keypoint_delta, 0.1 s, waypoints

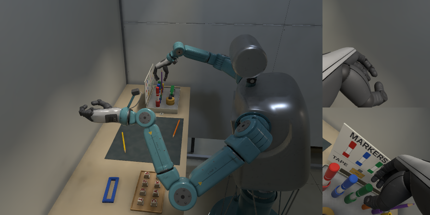R -5 598 1400, -1 100 0, -96 -1 30, 32, tips 15 24 125, 21 74 127, 4 69 125. L -269 418 747, -73 -7 68, 68 -2 73, 7, tips 18 -31 106, 18 -63 108, 6 -44 74. Base. Camera 776, 0 50 87, 100 1 0

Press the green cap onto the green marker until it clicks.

R489518499495499503503499501t500499500i500496498m500500500 L500502501502498502496498496t500500501i500500500m500500500 B500500500
